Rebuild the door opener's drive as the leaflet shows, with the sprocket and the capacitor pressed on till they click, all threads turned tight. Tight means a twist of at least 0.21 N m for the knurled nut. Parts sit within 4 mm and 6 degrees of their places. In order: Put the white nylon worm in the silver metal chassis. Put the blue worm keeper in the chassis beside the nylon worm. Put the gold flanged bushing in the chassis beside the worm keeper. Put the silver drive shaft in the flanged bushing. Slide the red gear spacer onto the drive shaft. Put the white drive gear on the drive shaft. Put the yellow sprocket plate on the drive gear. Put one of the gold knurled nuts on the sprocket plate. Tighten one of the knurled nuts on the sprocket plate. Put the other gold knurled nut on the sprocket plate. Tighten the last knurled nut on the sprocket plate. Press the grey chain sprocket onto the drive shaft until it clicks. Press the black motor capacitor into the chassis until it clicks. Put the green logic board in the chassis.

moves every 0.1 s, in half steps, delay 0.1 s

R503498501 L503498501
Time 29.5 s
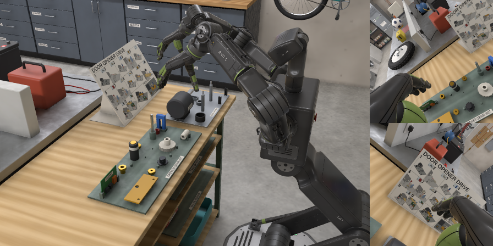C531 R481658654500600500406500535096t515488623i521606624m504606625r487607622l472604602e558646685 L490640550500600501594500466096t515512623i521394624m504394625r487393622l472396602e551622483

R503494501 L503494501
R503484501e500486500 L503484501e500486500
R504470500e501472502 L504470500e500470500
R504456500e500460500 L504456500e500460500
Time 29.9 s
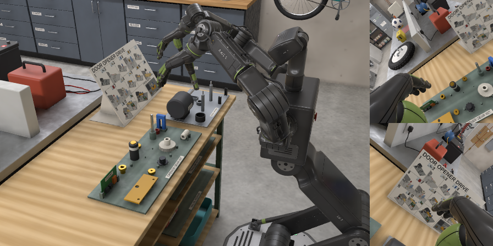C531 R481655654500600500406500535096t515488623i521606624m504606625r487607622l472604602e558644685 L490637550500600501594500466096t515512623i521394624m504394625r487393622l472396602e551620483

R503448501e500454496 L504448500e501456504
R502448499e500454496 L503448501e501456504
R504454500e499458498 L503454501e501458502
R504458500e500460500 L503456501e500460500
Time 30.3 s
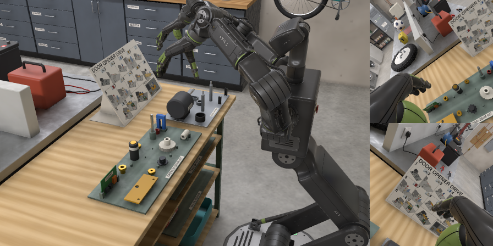C531 R481644654500600500406500535096t515488623i521606624m504606625r487607622l472604602e558633684 L490626550500600501594500466096t515512623i521394624m504394625r487393622l472396602e551609483

R503460501e501462502 L503460501e499460498
R503456501e500458500 L504458500e499460498
R503456501e500458500 L504456500e499458498
R504454500e500456500 L504454500e500456500
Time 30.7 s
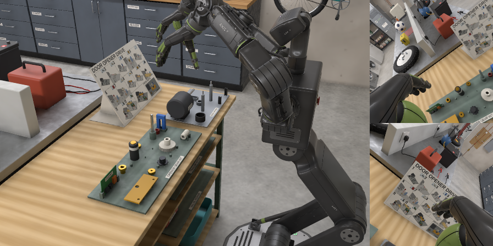C531 R481635654500600500406500535096t515488623i521606624m504606625r487607622l472604602e558624684 L490617550500600501594500466096t515512623i521394624m504394625r487393622l472396602e551600483

R504458500e501460502 L503456501e500458500
R503458501e500460500 L503458501e500458500
R503458501e500460500 L503458501e500458500
R503464501e499462503 L504464500e499462498
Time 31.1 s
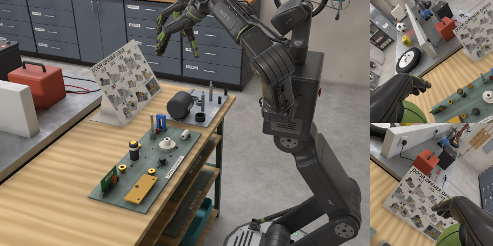C531 R481627654500600500406500535096t515488623i521606624m504606625r487607622l472604602e558617684 L490609550500600501594500466096t515512623i521394624m504394625r487393622l472396602e551593483

R503474501e500472506 L504474500e498468494
hold
hold
hold
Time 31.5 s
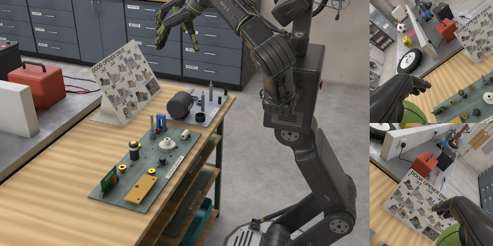C531 R481623654500600500406500535096t515488623i521606624m504606625r487607622l472604602e558611685 L490606550500600501594500466096t515512623i521394624m504394625r487393622l472396602e551587482

hold
R504496500
hold
Ri499500500m500491500r500498500
Ri497500500m500470494r500475500l501490505
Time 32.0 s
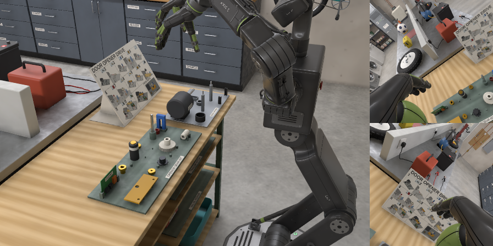C531 R481623654500600500406500535096t515488623i521606624m504606625r487607622l472604602e558611685 L491605550500600501594500466096t515512623i521394624m504394625r487393622l472396602e551587482

Ri495500500m501448474r501445484l504460505
Rm502451454r502443458l507439483
Ri497500500m502473459r502465448l506451456
Rr501489468l503479458
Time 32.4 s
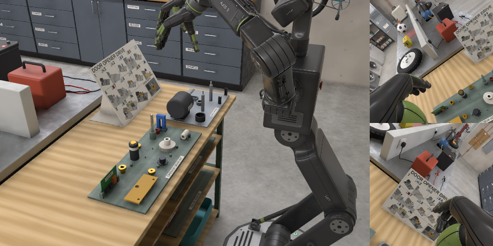C531 R481623654500600500406500535075t515488623i517604624m505551597r488550602l476559605e558611685 L490605550500600501594500466096t515512623i521394624m504394625r487393622l472396602e551587482

Rm500499493l500497478
Ri500501500r501500498l500501492
Rt500506501i500489501r500501496l500501496 L504496499
Rt500512502r500501496 L511496483500496500500
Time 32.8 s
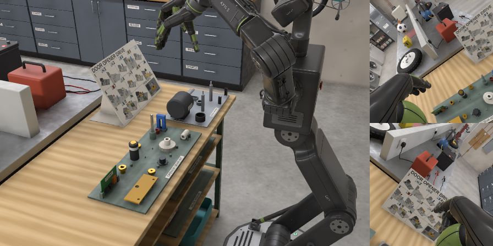C531 R481623654500600500406500535072t515488623i515605624m506544575r490540569l479539561e558611685 L490605550500600501594500466096t515512623i521394624m504394625r487393622l472396602e551587482

Rt500515501i500487501 L519498465500490500500
Rt500512500i500487500 L523498448500480500500
Rt500509499i500487500 L524498439498472501500
Rt500511500i500489500 L521496438498468501500
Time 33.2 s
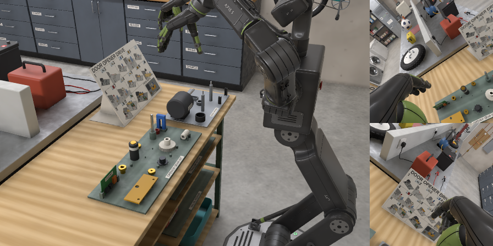C531 R481623654500600500406500535047t515504625i515588626m506544575r490540566l478539560e558611685 L493605544500600501596500473096t515512623i521394624m504394625r487393622l472396602e554590479

Rt500512500i500490500 L519496439498466501500
Rt500511500i500495500 L516496440500466500500
Rt500499500i500499500 L516498440500466500500
Rt500509499i501487498m500500498r500500499l501500498 L515498439498466501500
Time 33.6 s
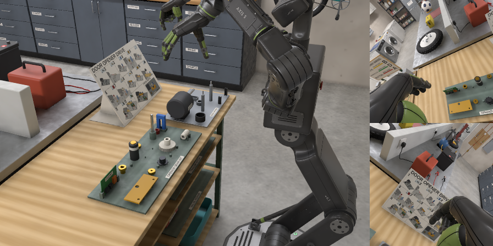C531 R481623654500600500406500535027t515517624i515575625m506544575r490540566l478539560e558611685 L497605530500600501600500497096t515512623i521394624m504394625r487393622l472396602e560593474

Rt500503500i500497500m501500500r501500500l501500500 L512498437497466499500
Rt501513498i501488498m500500499r500500499l500500499 L511496438497466499500
Rt500499500i499505500m500500501r500500501l500500501 L509496439498468501500
Ri499505501 L507496446498478501500e521508492
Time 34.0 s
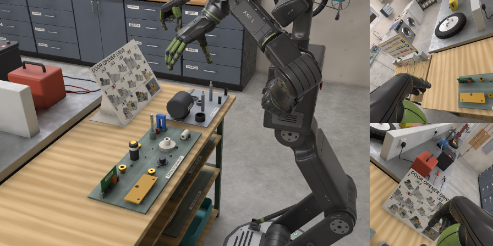C531 R481623654500600500406500535017t516523624i516568625m506544574r490540566l479539559e558611685 L499605516500600501597500523096t515512623i521394624m504394625r487393622l472396602e565596471

L505498457498488501500e524504495
L504498477e517500500
hold
hold
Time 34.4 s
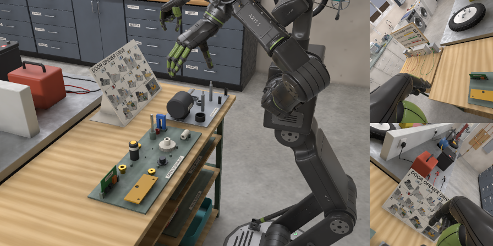C531 R481623654500600500406500535022t515521624i515573626m506544574r490540567l479539560e558611685 L499605507500600500594500533096t515512623i521394624m504394625r487393622l472396602e569597470

L503496503500500500500
hold
hold
R506496500 L506496500
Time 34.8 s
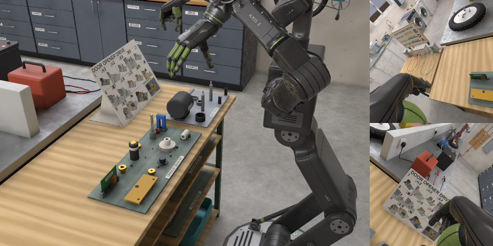C531 R481623654500600500406500535023t515521624i515573626m506544574r490540567l479539560e558611685 L499605507500600500594500533096t515512623i521394624m504394625r487393622l472396602e570597470

R507496502 L507494502
hold
hold
hold
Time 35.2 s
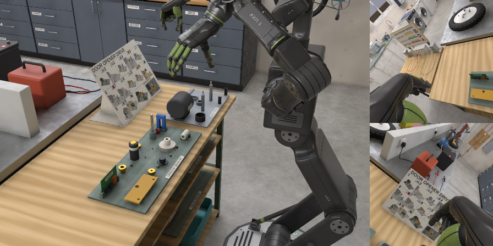C531 R481623654500600500406500535023t515521624i515573626m506544574r490540567l479539560e558611685 L500605507500600500594500533096t515512623i521394624m504394625r487393622l472396602e570597470

hold
B500502500
B499508499
B498517498
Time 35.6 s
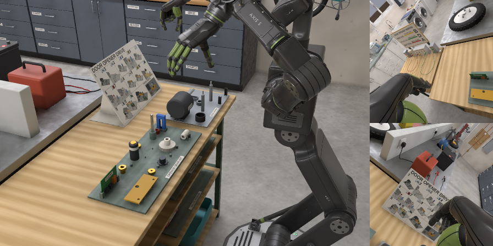C531 R481623654500600500406500535023t515521624i515573626m506544574r490540567l479539560e558611685 L500605507500600500594500533096t515512623i521394624m504394625r487393622l472396602e570597470

B498528498
B497538497
R499496486 B496545496
B496550496
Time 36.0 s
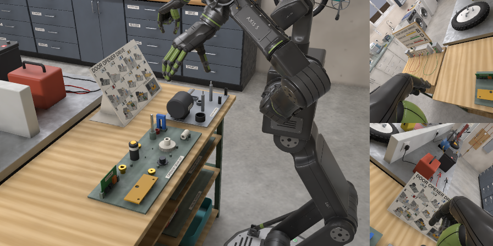C531 R478623643500600500407500536023t515521624i515573626m506544574r490540567l479539560e556611675 L496605496500600500595500533096t515512623i521394624m504394625r487393622l472396602e566597459

B496554496
B495556495
B495555495
B496552496
